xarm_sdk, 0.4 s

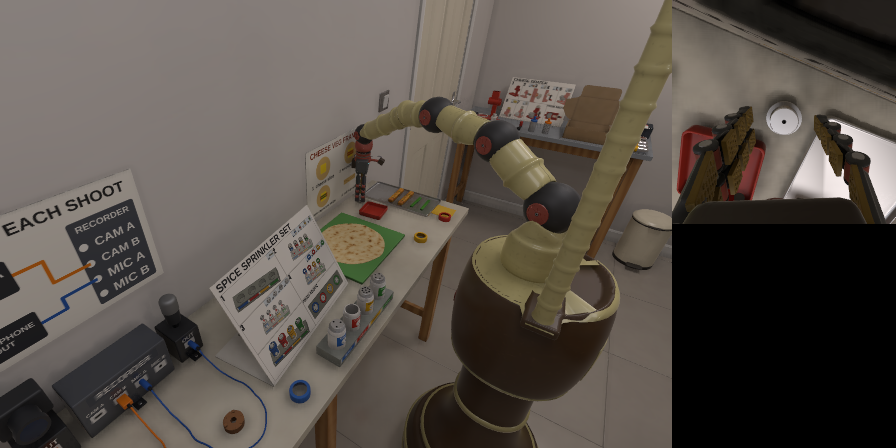R 765 -334 903, 0 0 -100, 41 -91 0, 66. Base. Camera 51 953 1695, 46 -70 -55, -83 -56 1
arm.set_servo_cartesian([764.8, -333.6, 903.2, 180.0, -0.1, 24.3])
arm.set_gripper_position(428)
base.move(0.0, 0.0, 0.0)

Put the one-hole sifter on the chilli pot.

arm.set_servo_cartesian([764.8, -333.5, 892.6, 179.9, -0.2, 24.3])
arm.set_gripper_position(339)
base.move(0.0, -0.1, 0.0)
